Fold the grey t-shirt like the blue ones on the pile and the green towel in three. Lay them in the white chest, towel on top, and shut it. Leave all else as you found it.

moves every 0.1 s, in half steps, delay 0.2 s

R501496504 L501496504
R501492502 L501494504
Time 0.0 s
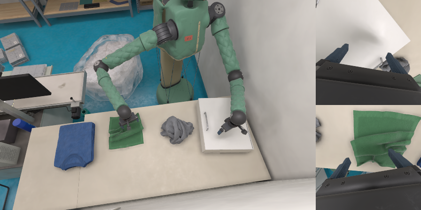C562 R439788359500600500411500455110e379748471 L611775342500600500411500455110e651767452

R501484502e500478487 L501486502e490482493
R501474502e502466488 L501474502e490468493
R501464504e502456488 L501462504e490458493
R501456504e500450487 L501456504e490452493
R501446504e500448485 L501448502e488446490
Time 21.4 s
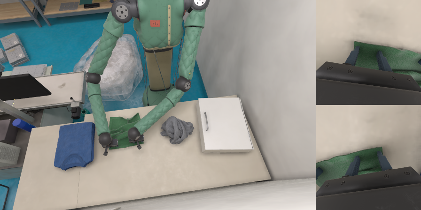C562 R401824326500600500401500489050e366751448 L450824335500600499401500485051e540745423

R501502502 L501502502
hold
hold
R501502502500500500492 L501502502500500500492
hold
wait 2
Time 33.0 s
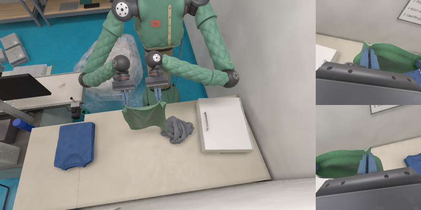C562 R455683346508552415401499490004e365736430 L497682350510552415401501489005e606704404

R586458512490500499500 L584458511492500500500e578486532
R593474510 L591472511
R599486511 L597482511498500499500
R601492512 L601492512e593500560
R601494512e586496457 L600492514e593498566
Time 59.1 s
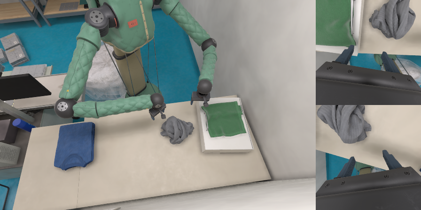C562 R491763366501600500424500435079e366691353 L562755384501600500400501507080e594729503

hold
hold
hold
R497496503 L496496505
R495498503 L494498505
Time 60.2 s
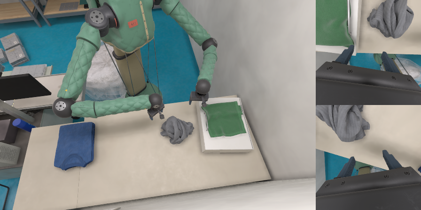C562 R490763366500600500424500435079e365691353 L561755384500600500400500507080e594729503

B503503465
B505504452
B505504447
B504504450
B503503460
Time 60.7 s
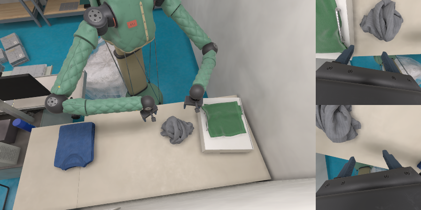C562 R475763362500600500418500443079e349691360 L548755372500600500401500517080e592729487

B502501480
B501500493
B500500497
B500500497
B500500496
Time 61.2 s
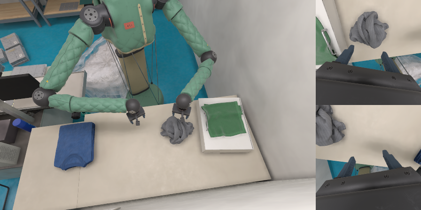C562 R457763358500600500412500452079e333691371 L530755360500600500404500528080e589729470

B501500494
B501501493
B501501492
B501501490
B501501489
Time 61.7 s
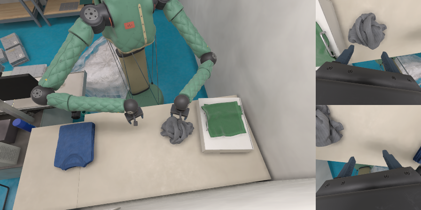C562 R453763357500600500411500454079e329691373 L527755358500600500405500530080e587729466

B501501488
B501501486
B501501485
B501501485
B501501484
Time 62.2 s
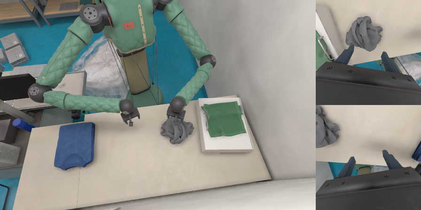C562 R447763357500600500409500458079e323691378 L520755354500600500406500534080e585729459

B501501483
B502501483
B502502483
B501502483
B501501483
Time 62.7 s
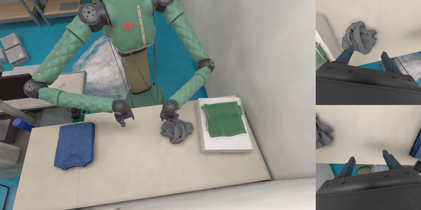C562 R437763357500600500407500464079e315691385 L510755349500600500408500540080e581729450

B502501482
B502501483
B501501484
B501501484
B501502484
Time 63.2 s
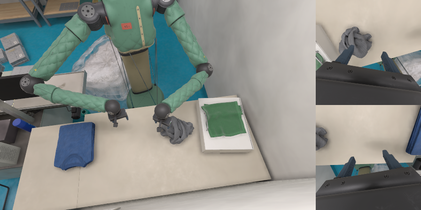C562 R426763357500600500405500470079e306691394 L499755345500600500411500546080e576729440

B501502485
B501501486
B501501487
B501501488
B501500489
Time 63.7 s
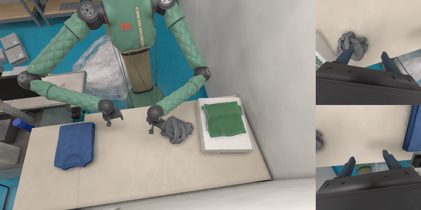C562 R417763358500600500403500476079e300691401 L489755341500600500414500551080e572729433

B501500490
B501501492
B501501494
B501500495
B500500496
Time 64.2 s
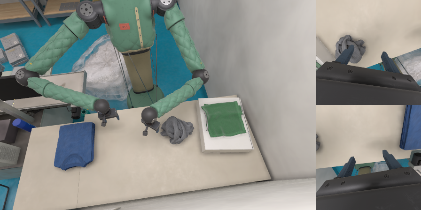C562 R410763358500600500402500480079e295691407 L481755339500600500416500555080e569729427

hold
hold
hold
hold
hold
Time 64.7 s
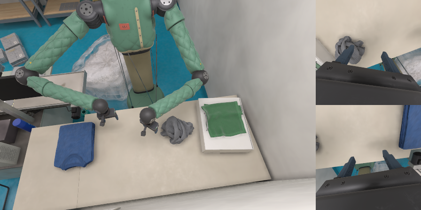C562 R409763359500600500402500481079e294691409 L480755339500600500417500556080e567729426

hold
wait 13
L501496504
L499496510498506506500e509486497
L497496518495512511500e529476501
L496492526493518517500e533490514
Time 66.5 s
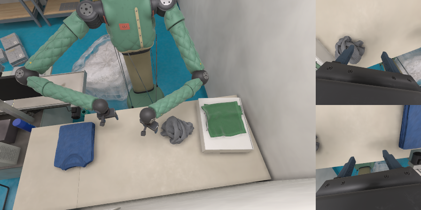C562 R409763359500600500402500481079e294691409 L479755339500600500417500556080e567729426

L492492533491522522500e527512527
L491492535490524524500
L489494534490524524500
L489492534490526524500
L489492534490526524500
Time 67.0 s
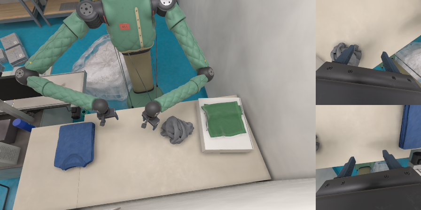C562 R409763359500600500402500481079e294691409 L477754346481598494430491571080e577728432

L489490534490524524500
L491492537490524524500
L491492537490524524500
L491490537490524524500
L491490537491524522500
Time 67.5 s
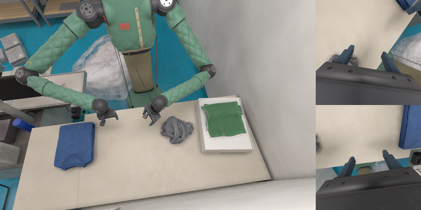C562 R409763359500600500402500481079e294691409 L474752355458590492452485587080e585734443

L491490537490524524500
L491490537490524524500
L493490538491524522500
L493490538491524522500
L493492538490524524500
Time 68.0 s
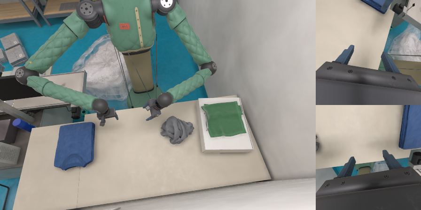C562 R409763359500600500402500481079e294691409 L471750365438578496477486596080e589740454

L493490538490524524500
L492490539490524524500
L492488539489524524500
L493490538491524522500
L494492532492520519500
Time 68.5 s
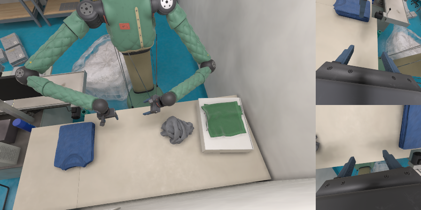C562 R409763359500600500402500481079e294691409 L468748375422563506502493600080e591745464

L497492524494514513500
L499494516498508508500
hold
hold
hold
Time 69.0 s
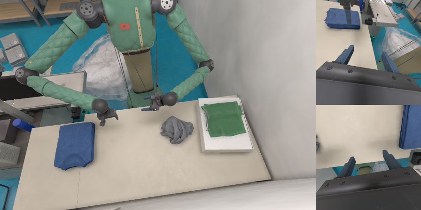C562 R409763359500600500402500481079e294691409 L467746381416553514516500599080e590749469

hold
L504498501
L504500501
L504500501
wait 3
L501496502 B500504500
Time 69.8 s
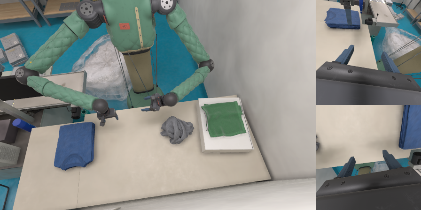C562 R409763359500600500402500481079e294691409 L467747381416553514516500599080e590749469

B500515500
B500528500
B500536500
B500535500
B500527501
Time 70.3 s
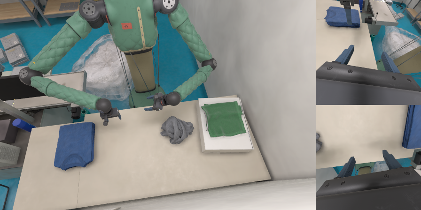C562 R416763360501600500402501481079e301691409 L474747382417553514516500599080e597749470

B500513499
B500508489
B500513475
B501518465
B501516469
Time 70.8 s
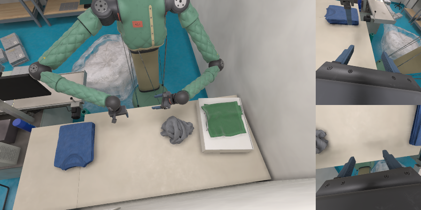C562 R424763363500600500401500483079e310691415 L483747384416553516519500598080e607749470

B500510483
hold
hold
hold
hold
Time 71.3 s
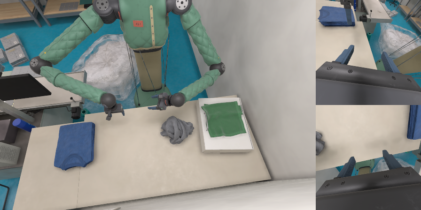C562 R420762368500600500401500490079e308691427 L479747384418553522525500597080e609749460

hold
hold
hold
hold
hold
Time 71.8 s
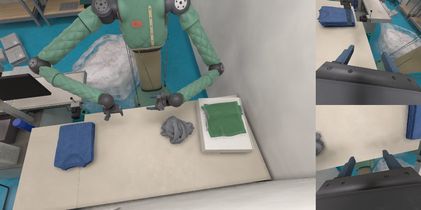C562 R417763367500600500400500490079e308691428 L477747384418553522526500597080e608749459

R498496499500498500500 L502512494498498493497
R495494496 L505526483499494483497
R494492492500496500500 L508540473497492476500
R495492490500494500500 L512550468497490470500
R495490488500494500500 L514554467495490467500
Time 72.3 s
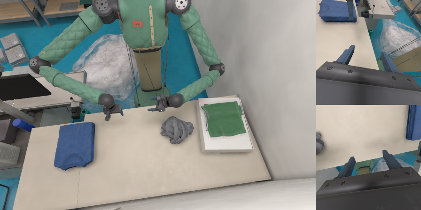C562 R417762367500600500401500489079e308691428 L478751381422560519523498597077e608748458

R495490488499494502500 L517556465495490467500
R495490490499494502500 L517554465495490467500
R495490490500494500500 L516552467495490467500
R495490490498494499500 L516552467495490467500
R495490490498494499500 L516552467495490467500
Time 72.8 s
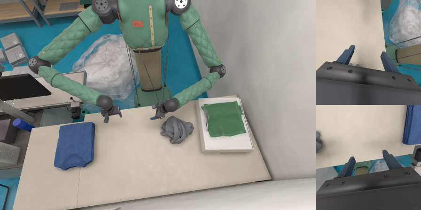C562 R415761363500600500401500483079e308690428 L482767371442581510513496599077e607743450

R495490490500494500500 L514550467495488467500
R495490488500494500500 L517550465495488467500
R495490488500494500500 L517550465495490467500
R495490488500494500500 L519552466495490467500
R493490488500494500500 L522556469495490467500
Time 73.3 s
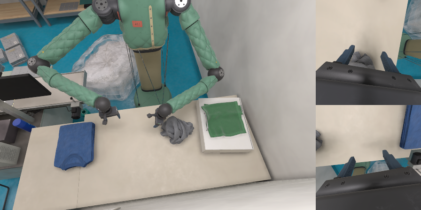C562 R413759359500600500403500477079e308689427 L486782361469595503501497600077e601740441

R494490486499492502500 L524562476497492468500
R491490483499488502500 L529570480499494468500
R489490480500486500500 L532578483501496471500
R487488479500484500500 L537586488501496471500
R488488478500484500500 L536582492500496473500
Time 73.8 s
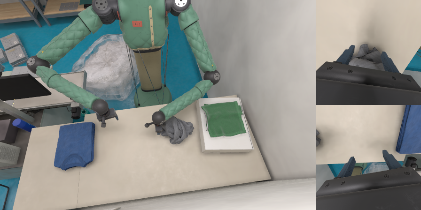C562 R410757354500600500405500469079e308687427 L492801353499600501494499600077e592739433

R491488481498486499500 L531568493501496477500
R493490488498490499500 L523550494499498483500
L513526500499500491500
R500496500499498502500
L501496502500500500500
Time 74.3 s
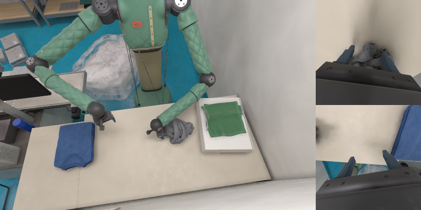C562 R407755348500600500409500458079e308686426 L500820350520598502491500600077e584741430

R503496503500500500500
L500500500500500500485
R501498502 L495514496
L492526493
L493518496
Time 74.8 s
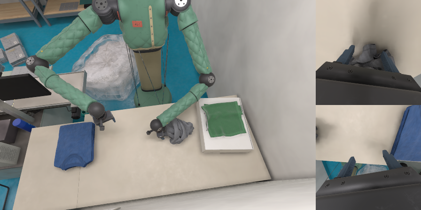C562 R407755348500600500410500457079e308686426 L500821350521598502491500600077e584742430

hold
hold
hold
hold
hold
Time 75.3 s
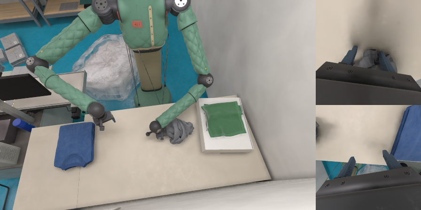C562 R407755348500600500410500457079e308686426 L499824349521598502491500600062e581743430

hold
hold
L502498501500500500473
hold
hold
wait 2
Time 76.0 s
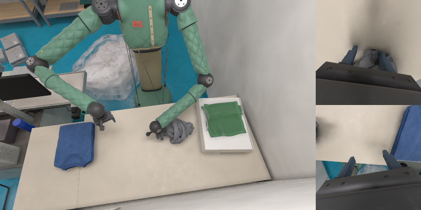C562 R407755348500600500410500457079e308686426 L499824349521598502491500600062e581743430

hold
L501496502500500500490
L501496502500500500490
L501498502500500500490
L501498502500500500490
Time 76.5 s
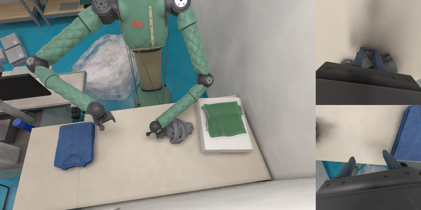C562 R407755348500600500410500457079e308686426 L499824349521598502491500600025e581743430

L501496502500500500492
L501496502500500500492
hold
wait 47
L498474501499498504500
L493450502498496508500
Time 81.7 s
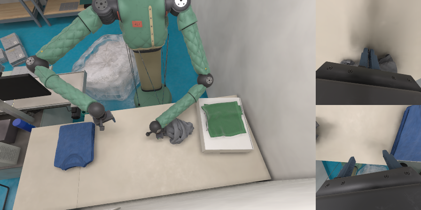C562 R407755348500600500410500457079e308686426 L499824349521598502491500600006e581743430

L488426505497494510500e510482488
L486408506499492510500
L485402502498492512500
L485402502498492512500
L485400502495488515500
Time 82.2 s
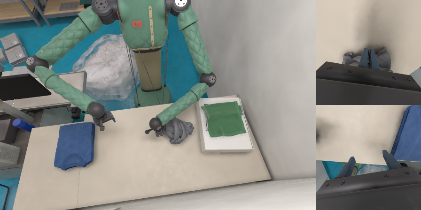C562 R407755348500600500410500457079e308686426 L496809349515599501486501599006e585739429

L485398502492484519500
L487402502492482520500
L489402501492482520500
L490400499490482520500
L490402499490482520500e508488494
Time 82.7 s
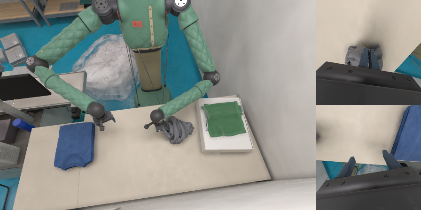C562 R407755348500600500410500457079e308686426 L492783349499600496474503596006e591736430

L488402498490480520500
L488398498490480520500
L488400498490482520500
L490398497489482522500
L490400499489482522500
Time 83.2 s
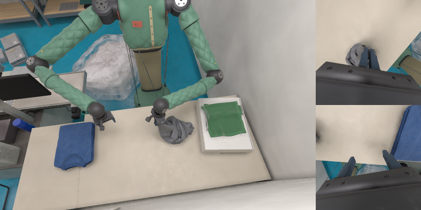C562 R407755348500600500410500457079e308686426 L488756348482597485456506590006e596734431

L490398499490482520500
L490398499490482520500
L490398497490482520500
L490396497490482520500
L492398498490482520500
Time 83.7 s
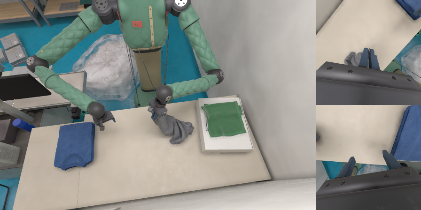C562 R407755348500600500410500457079e308686426 L485728347468590471440505580006e596732429

L496398499486482519500
L498396499482484518500
L499396498481486515500
L501394496479486514500
L501396498479486513500
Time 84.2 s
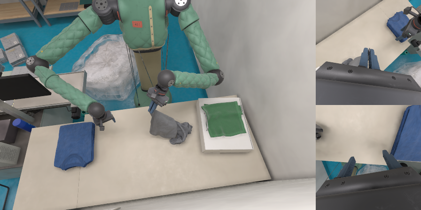C562 R407755348500600500410500457079e308686426 L483700345459579454427502568006e594728425

L501398498479486513500
L502396499478488512500
L504394499478486512500
L504392499477486514500
L502392499477486514500
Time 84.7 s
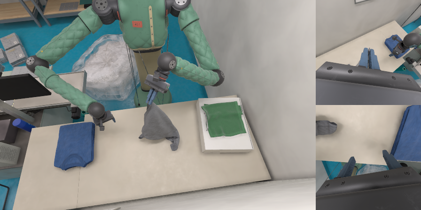C562 R407755348500600500410500457079e308686426 L483672344458563434418505557006e591721419

L504394499478486512500
L504392499478486512500
L504394501479486513500
L504392501477486514500
L504392501477486514500
